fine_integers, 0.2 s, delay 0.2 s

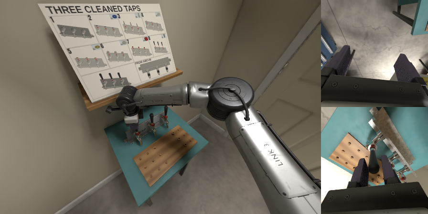R 588 -10 994, 6 2 -100, 97 -22 6, 30. L 357 353 1175, 0 0 -100, 0 -100 0, 94. Base. Head -19 44. Camera 238 -27 1425, 68 -23 -69, -32 -95 0
58759,-1048,99447,24274,19472,938,2975,35672,35316,117511,-31412,-23,-14,9400,0,0,0,-3287,7668

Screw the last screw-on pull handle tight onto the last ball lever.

58675,-1037,99388,18457,24828,807,2974,35647,35315,117494,-31414,-21,-7,9400,-2,14,-1,-3285,7669
